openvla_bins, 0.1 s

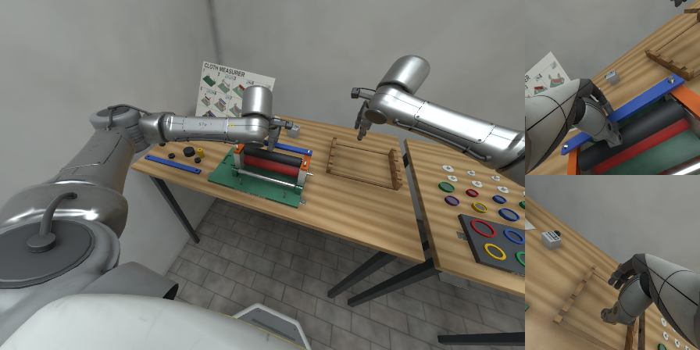R 339 -154 632, 0 68 73, 35 -69 64, 50, tips 13 18 134, 25 84 135, 6 84 135, -11 84 131. L 41 -109 672, 2 68 74, -33 70 -63, 7, tips 17 -35 122, 18 -68 123, 7 -48 68, -11 -47 60. Base. Camera 543, 0 -68 -73

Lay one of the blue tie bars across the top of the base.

128 128 128 128 128 128 122 128 128 128 128 128 128 128 128 128 128 128 128 128 130 129 128 128 128 0 128 128 128 128 128 128 128 128 128 128 128 128 128 128 128
